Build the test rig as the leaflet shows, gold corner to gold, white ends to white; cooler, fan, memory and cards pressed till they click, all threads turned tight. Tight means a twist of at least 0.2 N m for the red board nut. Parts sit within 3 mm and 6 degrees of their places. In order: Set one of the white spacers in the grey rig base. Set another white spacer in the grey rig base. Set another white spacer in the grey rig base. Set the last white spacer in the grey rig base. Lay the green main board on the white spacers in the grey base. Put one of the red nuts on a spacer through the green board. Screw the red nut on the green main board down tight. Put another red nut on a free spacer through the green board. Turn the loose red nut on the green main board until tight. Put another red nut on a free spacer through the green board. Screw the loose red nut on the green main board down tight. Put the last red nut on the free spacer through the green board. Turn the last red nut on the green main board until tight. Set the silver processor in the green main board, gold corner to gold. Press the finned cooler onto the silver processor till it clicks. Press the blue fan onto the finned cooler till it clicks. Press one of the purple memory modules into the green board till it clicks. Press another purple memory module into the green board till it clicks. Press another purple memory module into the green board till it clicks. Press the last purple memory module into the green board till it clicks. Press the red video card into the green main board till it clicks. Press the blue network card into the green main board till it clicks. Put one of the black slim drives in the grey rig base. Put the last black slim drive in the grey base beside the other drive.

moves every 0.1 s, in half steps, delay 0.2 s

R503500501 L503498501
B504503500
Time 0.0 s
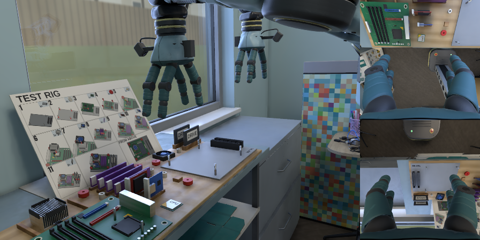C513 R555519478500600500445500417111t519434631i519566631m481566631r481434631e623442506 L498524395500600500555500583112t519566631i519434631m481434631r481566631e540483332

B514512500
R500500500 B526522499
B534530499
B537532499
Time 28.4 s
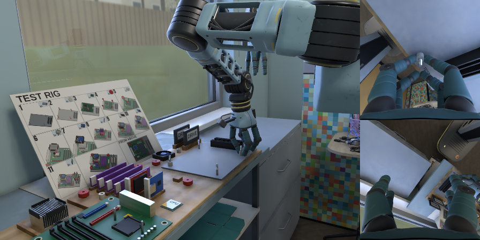C513 R573519540500600500500500400111t519434631i519566631m481566631r481434631e648477536 L550577475513599507453500588010t518513630i519487631m481492629r481508629e509485414

Lt500499500i500503499
Lt500499500i500499500
Lt500502500i500498500m500498500r500502500
Lt500504500i500496500m500495500r500505500
Lt500505500i500496500m500494500r500506500
Li500496500
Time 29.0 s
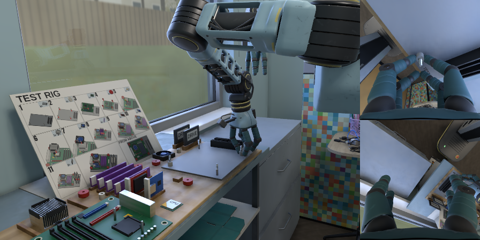C513 R573519540500600500500500400111t519434631i519566631m481566631r481434631e648477536 L550577475513599507453500588013t518514631i519485631m481492629r481508629e509485414

Lt500503500
Lm500499500r500501500
hold
hold
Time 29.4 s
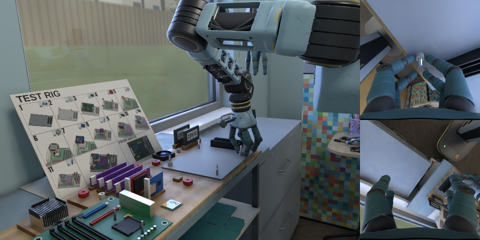C513 R573519540500600500500500400111t519434631i519566631m481566631r481434631e648477536 L550577475513599507453500588022t518519631i519481631m481486629r481514629e509485414

hold
hold
L498500496
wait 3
L501484497t500499500
L498466496
L492434492501504502500m500497501r500503501
L481414486500514500500m500496501r500504501
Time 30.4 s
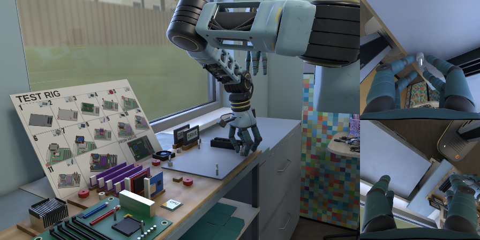C513 R573519540500600500500500400111t519434631i519566631m481566631r481434631e648477536 L550575475513599507453500588022t518519631i519481631m481486629r481514629e509484414

L454420467500536500500t500501500m500495501r500505501
L424444447501556497500m500496501r500504501
L401470433501572497500
L389488427500580496500
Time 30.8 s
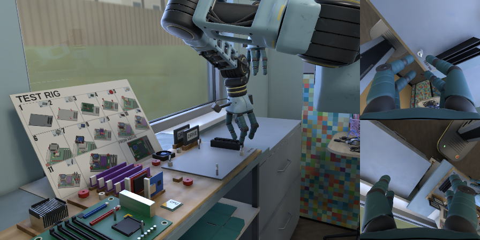C513 R573519540500600500500500400111t519434631i519566631m481566631r481434631e648477536 L543563471513599505468499595022t518519631i519481631m481482630r481518630e505478405

L386496424498584496500
L386500424499586498500
L388500423499586498500e482510430
L388502423499586498500
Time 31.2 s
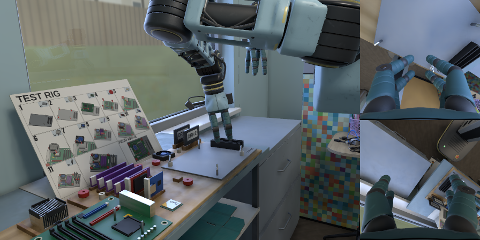C513 R573519540500600500500500400111t519434631i519566631m481566631r481434631e648477536 L523561458516599498520499598022t518519631i519481631m481481631r481519631e498482390

L388502423497584499500
L386500424497584499500
L386500424497584499500
L385500422496586500500
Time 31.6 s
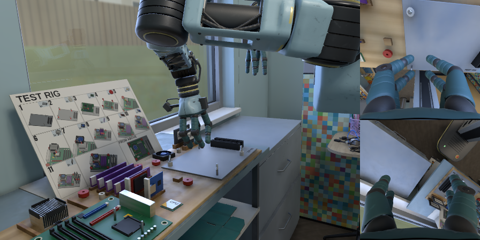C513 R573519540500600500500500400111t519434631i519566631m481566631r481434631e648477536 L506561447515598491558499581022t518519631i519481631m481481631r481519631e496483380

L387502421496586500500
L388502423496586500500
L388502423496584500500
L388500423496584500500e502498469
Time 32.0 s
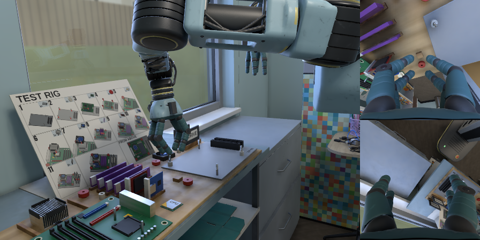C513 R573519540500600500500500400111t519434631i519566631m481566631r481434631e648477536 L487561435509598483589499545022t518519631i519481631m481481631r481519631e496485372

L387500421496584502500
L387500421496586502500
L388502423494586502500
L388504423494584502500
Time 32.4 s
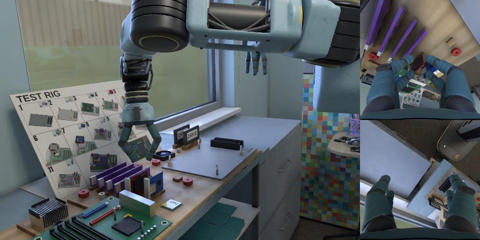C513 R573519540500600500500500400111t519434631i519566631m481566631r481434631e648477536 L466561421500598479600499493022t518519631i519481631m481481631r481519631e496485366

L397520428495578504500
L409538436497568503500
L438548454497548503500
L466546475
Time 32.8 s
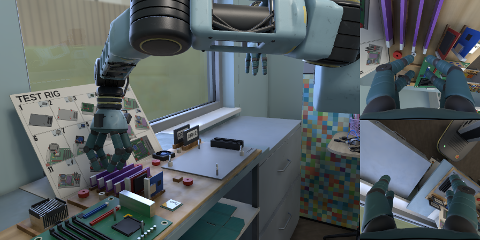C513 R573519540500600500500500400111t519434631i519566631m481566631r481434631e648477536 L451564411491597479590499456022t518519631i519481631m481481631r481519631e497487361

L487534490499512503500
hold
hold
hold
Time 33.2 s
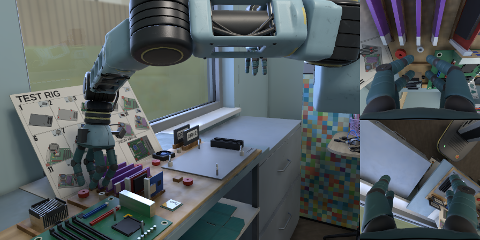C513 R573519540500600500500500400111t519434631i519566631m481566631r481434631e648477536 L447570408488597480584499445022t518519631i519481631m481481631r481519631e496490361

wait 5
L504506498
L504516498
L504530498
L504536498501500502500
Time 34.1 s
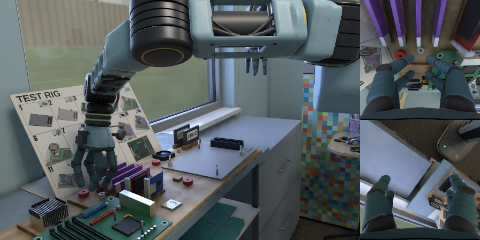C513 R573519540500600500500500400111t519434631i519566631m481566631r481434631e648477536 L447571408487597480584500445022t518519631i519481631m481481631r481519631e496491361

L504536498
L501528497
L501516497
hold
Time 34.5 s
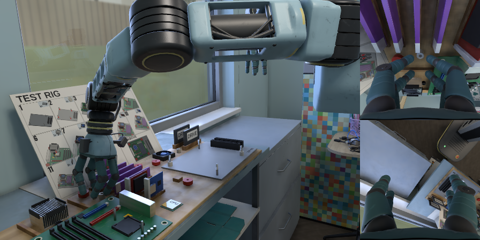C513 R573519540500600500500500400111t519434631i519566631m481566631r481434631e648477536 L447576408487597480584500445022t518519631i519481631m481481631r481519631e496493363

hold
Lt500496500i500504500m500504500r500496500
hold
L502500499m500504500
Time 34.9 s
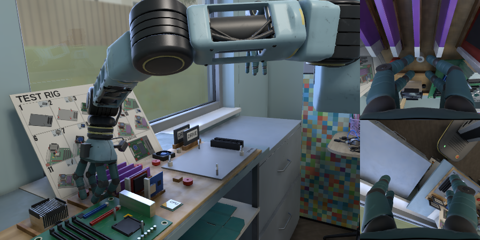C513 R573519540500600500500500400111t519434631i519566631m481566631r481434631e648477536 L447578408487597480584500445021t518519631i519481631m481481631r481519631e496493363

Lt500496500i500504500m500504500r500496500
Lt500498500i500503499m500504499r500496499
Lt500497499i500505498m500505498r500495498
Li500504499m500504499r500496499
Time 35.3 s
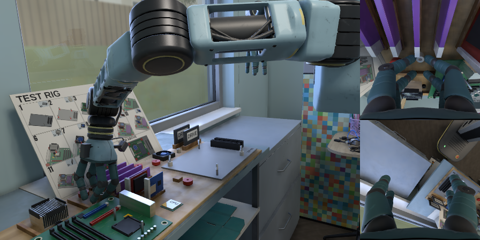C513 R573519540500600500500500400111t519434631i519566631m481566631r481434631e648477536 L447578408487597480584500445013t518515631i519485631m481486631r481514631e496493363

Lt500497499
hold
hold
Li500504499
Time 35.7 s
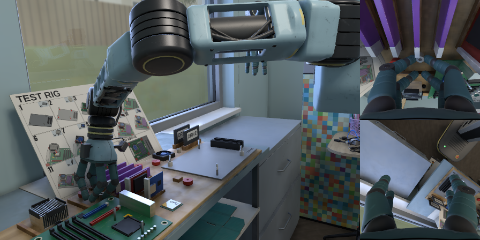C513 R573519540500600500500500400111t519434631i519566631m481566631r481434631e648477536 L447578408487597480584500445011t518514630i519486630m481490630r481510630e496493363

Lm500501500
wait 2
L501484497
L502464499
L502432499e502470490
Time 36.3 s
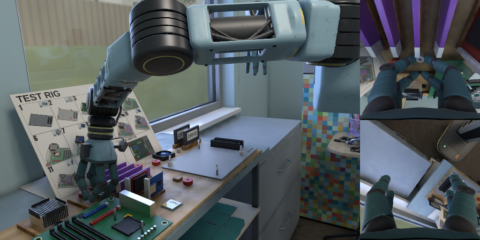C513 R573519540500600500500500400111t519434631i519566631m481566631r481434631e648477536 L447578408487597480584500445011t518514630i519487631m481491630r481510630e496493363

L510410502e506456484
L539408510e508460477
L572426522e510464476
L602454531
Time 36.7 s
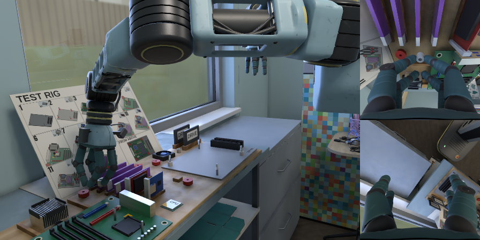C513 R573519540500600500500500400111t519434631i519566631m481566631r481434631e648477536 L449565409486597480583501445011t518514630i519487631m481491630r481510630e497487359

L618476538
L625492541i500505499m500501500r500499500
L627498540499498498500t500497499i500505498m500501499r500498499
L630500541t500496499i500506498m500502499
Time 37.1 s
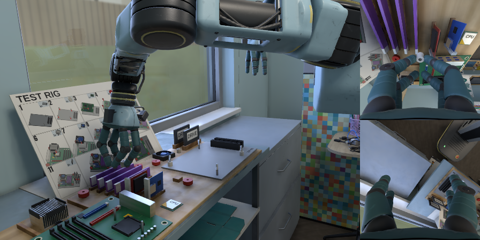C513 R573519540500600500500500400111t519434631i519566631m481566631r481434631e648477536 L466559415486597480583501445011t518514630i519487631m481491630r481510630e498484356

L630500541r500498499
L630500541
L630500541e493488551
L629502540
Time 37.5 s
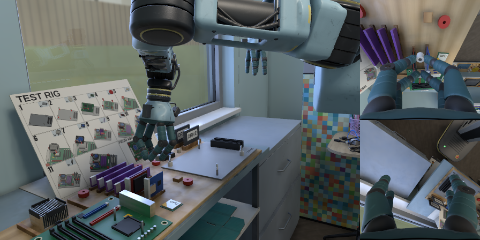C513 R573519540500600500500500400111t519434631i519566631m481566631r481434631e648477536 L487559422486597480584501445010t518513630i519487631m481493629r481508629e497483360

L629502540
L627506540501498497500
L619512537
L592520529
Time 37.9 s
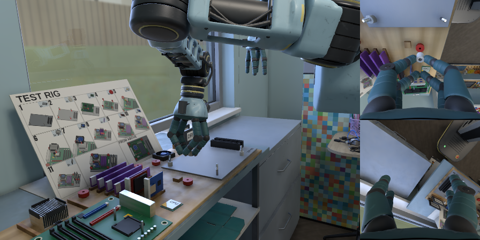C513 R573519540500600500500500400111t519434631i519566631m481566631r481434631e648477536 L508559429486597480584501446010t518513630i519487631m481493629r481508629e496481370

L563526517
L534520508
Lt500498500i500504499m500499501r500501501
hold
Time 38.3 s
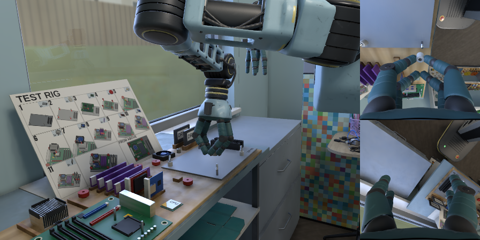C513 R573519540500600500500500400111t519434631i519566631m481566631r481434631e648477536 L520563433487597480584500446010t518513630i519487631m481493629r481508629e496483379

hold
Lt500497499
hold
L501502497
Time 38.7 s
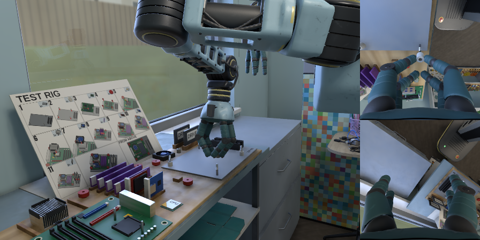C513 R573519540500600500500500400111t519434631i519566631m481566631r481434631e648477536 L520563433487597480584500446011t518514631i519487631m481491630r481509630e496483380

L500506496
L498510496
L498512496
L498512496498500501500
